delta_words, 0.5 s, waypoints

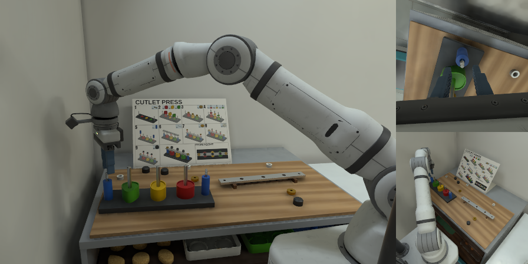R -255 334 734, 0 100 0, -55 0 84, 35. Base. Camera 469, 1 29 96, 100 -3 0

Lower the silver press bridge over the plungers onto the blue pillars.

R right 121 up 43 away 40 cw 5 open 13
